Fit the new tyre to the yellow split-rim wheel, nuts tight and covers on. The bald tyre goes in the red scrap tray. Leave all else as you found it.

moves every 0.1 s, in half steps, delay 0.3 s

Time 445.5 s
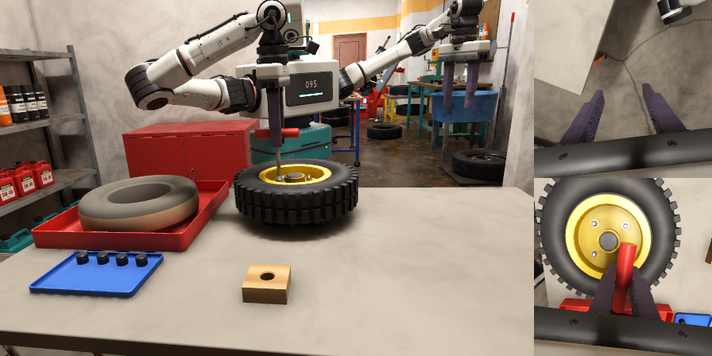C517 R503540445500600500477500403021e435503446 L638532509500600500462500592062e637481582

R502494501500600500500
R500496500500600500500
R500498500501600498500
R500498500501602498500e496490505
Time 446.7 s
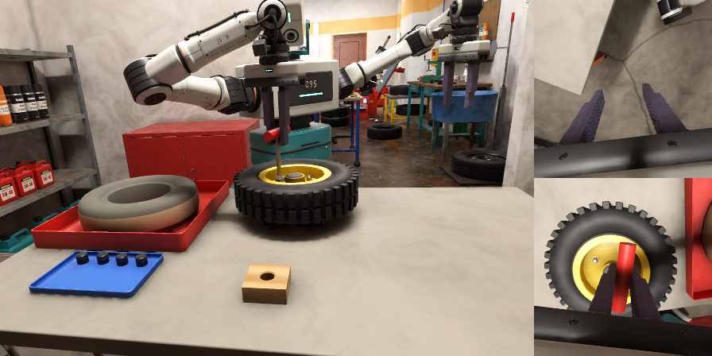C517 R503539445500600500405500532021e434501447 L638532509500600500462500592062e637481582

hold
R500504500500498500500
R498508499
R498508499500518500500
R498508499500542500500
R498506499500552500500
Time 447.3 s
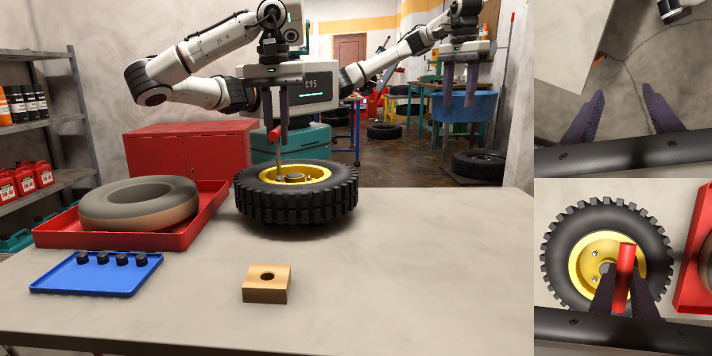C517 R503539445500600500403500523021e434501447 L638532509500600500462500592062e637481582

R499500502500554500500
R499498502499556502500
R500498500499560502500
R500498500500544500500
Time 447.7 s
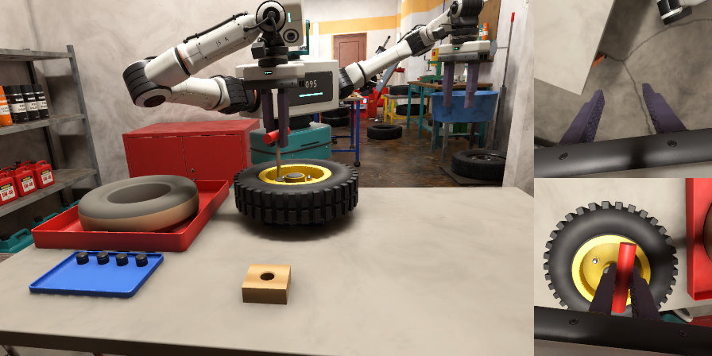C517 R503540445500600500413500549021e434501447 L638532509500600500462500592062e637481582

hold
hold
R500498500500500500500
R500496500500486500500
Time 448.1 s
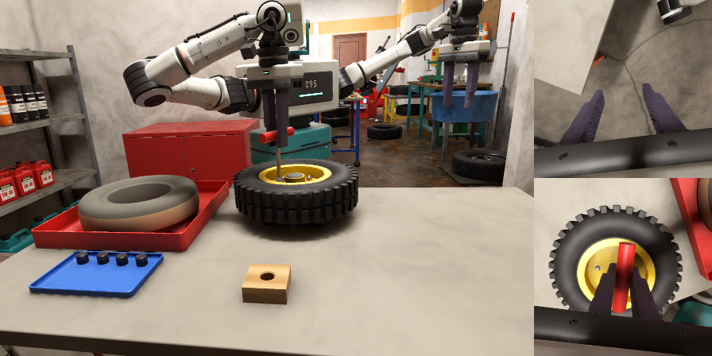C517 R503540445500600500428500570021e434501447 L638532509500600500462500592062e637481582

R500484500500486500500
R499466497500496500500e506482500
R497448481500508500500e507470503
R496440457500520500500e509464504
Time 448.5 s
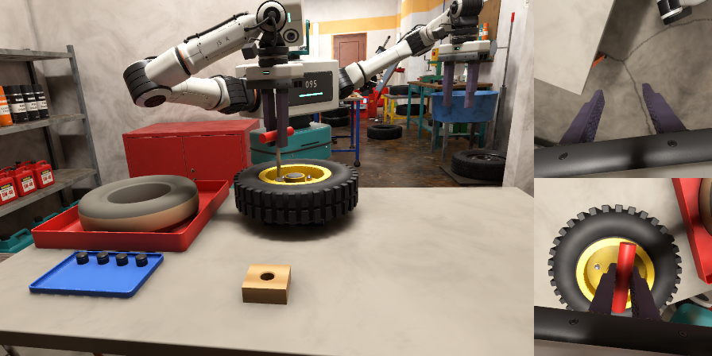C517 R503539445500600500424500565021e434501447 L638532509500600500462500592062e637481582

R492460425500532500500e507474503
R486486397497540501500e506482502
R486502386497546501500e507476503
R487508384497552501500e515478500
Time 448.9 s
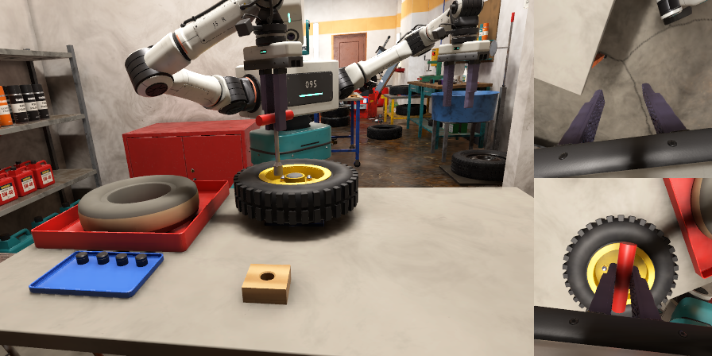C517 R502529438500600501431500573021e436496447 L638532509500600500462500592062e637481582

R486516386496554500500e523492492
R485528388497554501500e531500487
R486536391498552499500e537504483
R488540391496548500500e547504480
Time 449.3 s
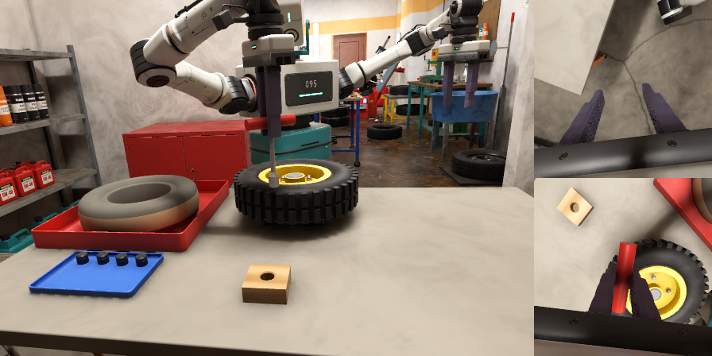C517 R499530410500600501467499595021e440491447 L638532509500600500462500592062e637481582

R486544391496542500500e558506478
R487546395497536501500e571510479
R491554421497524501500
R496560451497512501500
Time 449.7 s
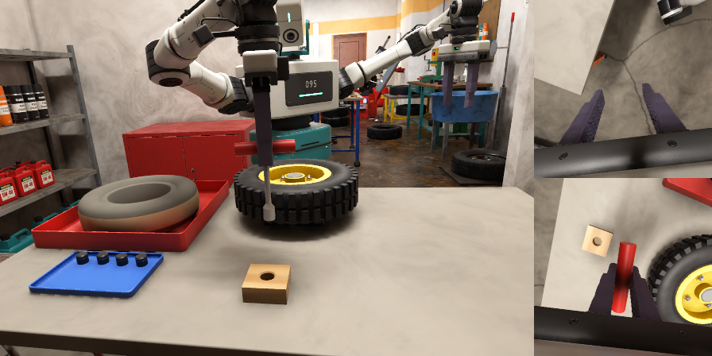C517 R496537389500600501500499600021e448491444 L638532509500600500462500592062e637481582

R496552477
R500538494
R500532500498500499500
R502530501
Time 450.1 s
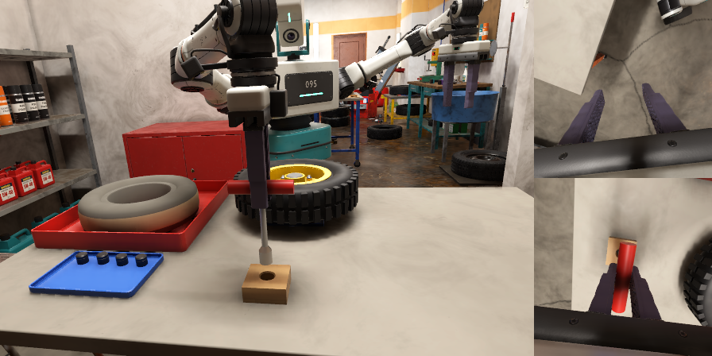C517 R494550374500600501516499599021e460496439 L638532508500600500462500592062e637481582

R500528500
R500522500
R500512500
hold
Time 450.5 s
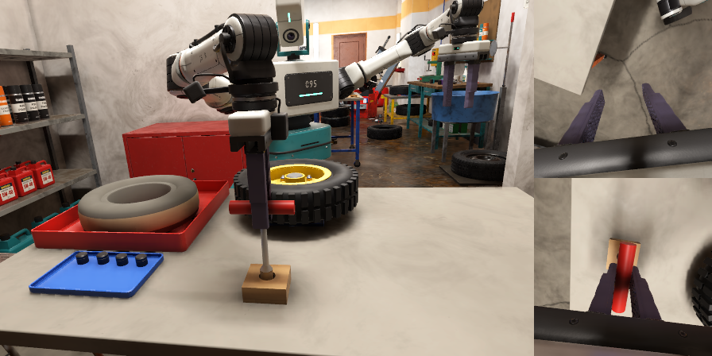C517 R494557374500600500516500599021e458499439 L638532509500600500462500592062e637481582

hold
hold
R502502501500500500521
hold
hold
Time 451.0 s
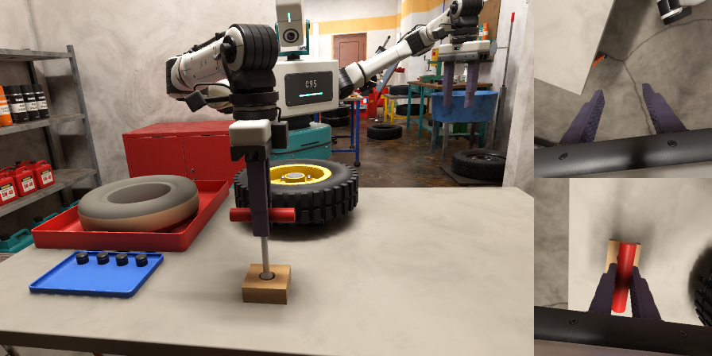C517 R494559374500600500516500599021e458500439 L638532509500600500462500592062e637481582

R500502500
hold
hold
hold
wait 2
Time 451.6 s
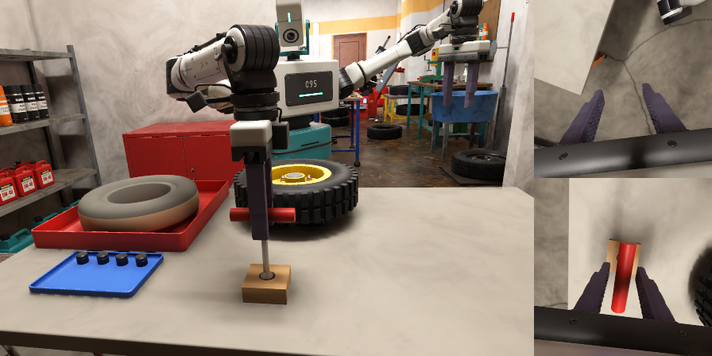C517 R495559374500600500516500599042e458500439 L638532509500600500462500592062e637481582

hold
R500486500
R500468500
R500446500
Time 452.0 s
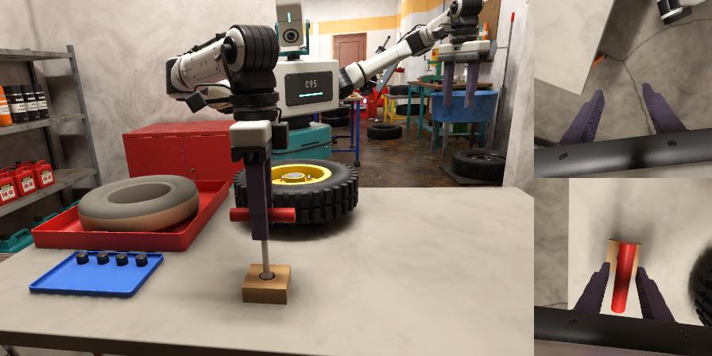C517 R495559374500600500516500599042e458500439 L638532509500600500462500592062e637481582

R500434500
R500444500e522470505
R500462500
R500482500
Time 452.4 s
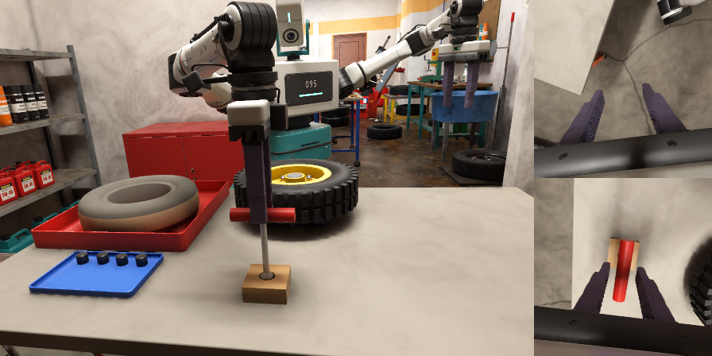C517 R494548374500600500516500599042e460496439 L638532509500600500462500592062e637481582

hold
hold
hold
R500500500
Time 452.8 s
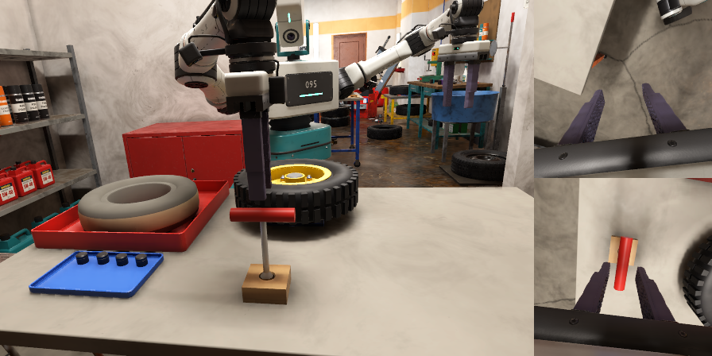C517 R495543374500600500516500599042e463493440 L638532509500600500462500592062e637481582

B501500496
B502500484
B504500467
R494502500 L497500497 B506500452
B507500442
L499500497 B508499436
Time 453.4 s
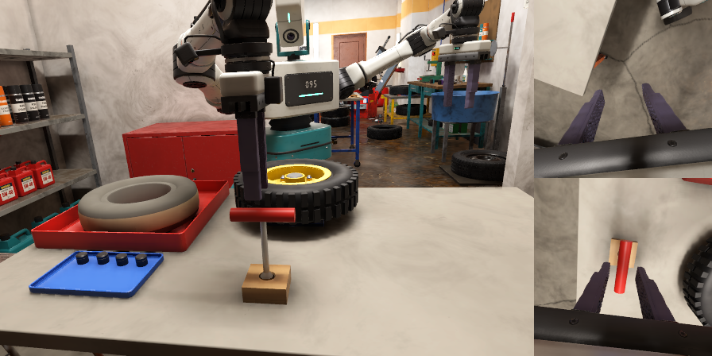C517 R489543374500600500519500598042e457493442 L637532504500600500465500594062e639481575

R500498500 B508499437
B507500443
B506500453
R504498502 B504500467
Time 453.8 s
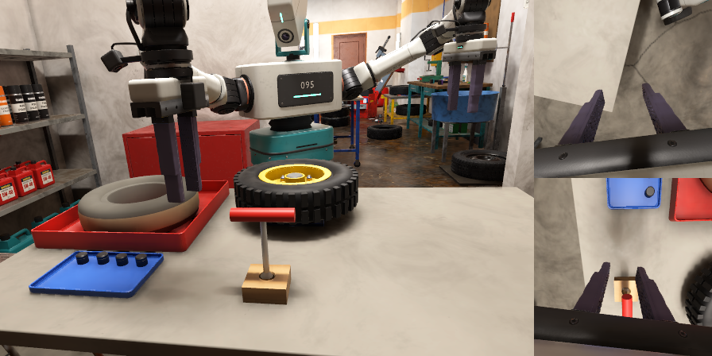C517 R461543378500600500535500594042e442493449 L627532482500600500480500598062e641481554

L502500501 B502500484
R504500500 L503500503
hold
hold
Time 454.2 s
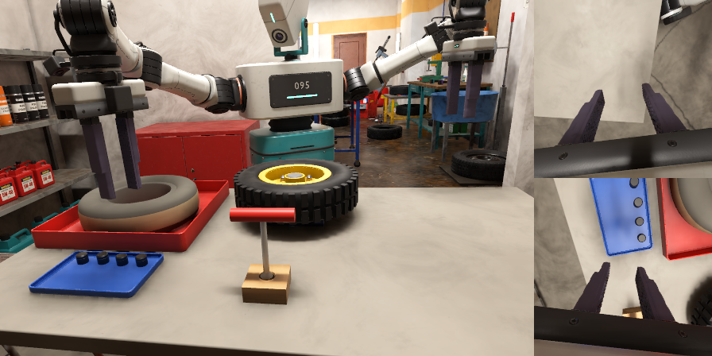C517 R436543385500600500548500588042e428493458 L616532463500600501495499600062e640481532

hold
hold
hold
R494508504500504500490
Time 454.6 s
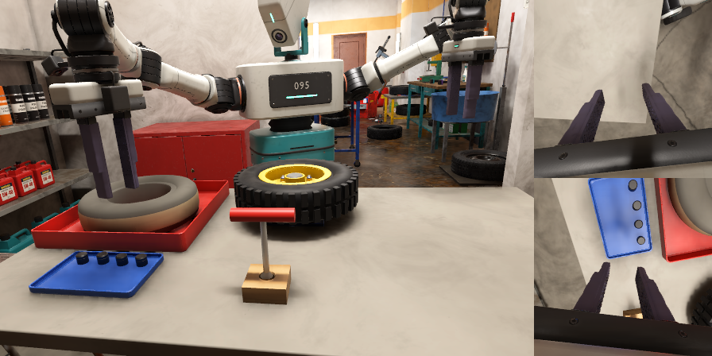C517 R435543385500600500549500587042e428493458 L616532463500600500495500600062e640481532

R487520512500510500500
R475536520500524500500
R463550528500540500500
R456560534501556498500
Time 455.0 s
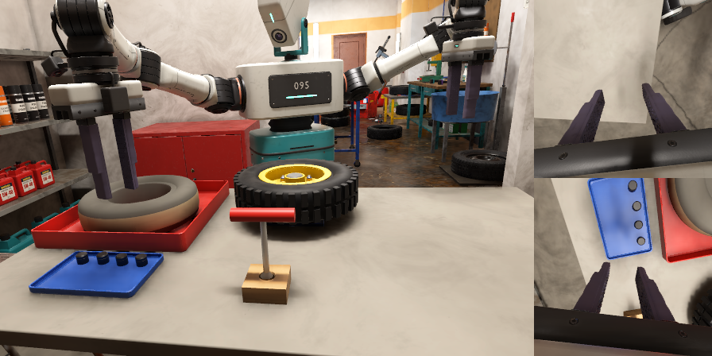C517 R434545386500600500551500586042e424494459 L616532463500600500495500600062e640481532

R453564537501570498500
R453566537500576500500
R454566538500574500500e452524539
R455560536500562500500e459520537
